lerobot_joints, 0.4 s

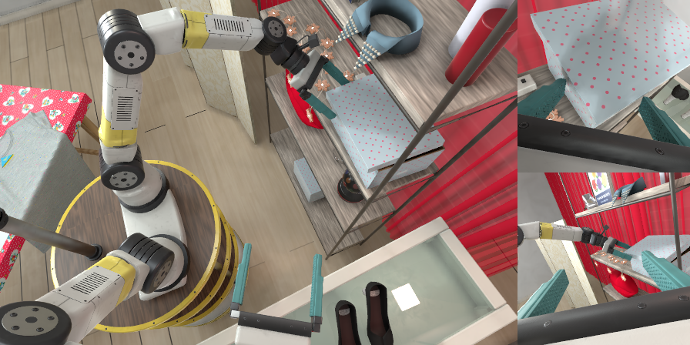R joints -41 -17 -86 104 59 98 75, 409 -318 689, 50 87 -7, 86 -50 -7, 110. L joints 0 23 -5 93 58 42 88, 743 60 497, 55 -61 -57, -74 -67 0, 110. Camera 378 -402 1240, 9 41 -91, 93 -36 -8
{"right_j1.pos": -40.7, "right_j2.pos": -16.7, "right_j3.pos": -85.8, "right_j4.pos": 104.1, "right_j5.pos": 58.9, "right_j6.pos": 97.7, "right_j7.pos": 75.0, "right_grip.pos": 100, "left_j1.pos": -0.4, "left_j2.pos": 22.9, "left_j3.pos": -4.7, "left_j4.pos": 93.3, "left_j5.pos": 58.3, "left_j6.pos": 41.7, "left_j7.pos": 87.9, "left_grip.pos": 100}

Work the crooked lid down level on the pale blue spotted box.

{"right_j1.pos": -40.8, "right_j2.pos": -16.8, "right_j3.pos": -85.9, "right_j4.pos": 104.1, "right_j5.pos": 58.9, "right_j6.pos": 97.7, "right_j7.pos": 75.0, "right_grip.pos": 100, "left_j1.pos": -1.5, "left_j2.pos": 24.7, "left_j3.pos": -4.9, "left_j4.pos": 90.5, "left_j5.pos": 57.3, "left_j6.pos": 41.6, "left_j7.pos": 90.0, "left_grip.pos": 100}
